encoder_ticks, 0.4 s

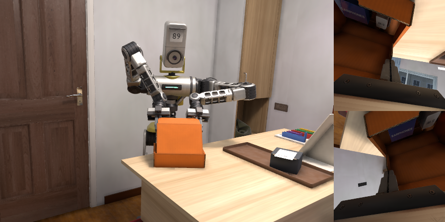R joints 135 3 -143 126 -134 59 146, 478 -76 154, 82 -3 -57, 7 100 5, 2. L joints 94 41 -103 131 -150 87 104, 475 127 153, 82 5 -57, -10 99 -6, 2. Torso joints 419. Base. Camera 1758 -73 507, -98 3 -20, 2 100 4
3585,2083,426,3482,520,2719,3710,2,3115,2510,873,3539,342,3042,3236,2,419,0,0,2048

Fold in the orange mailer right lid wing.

3470,2084,427,3522,365,2923,3778,0,3214,2442,635,3582,183,3056,3434,0,419,0,0,2048
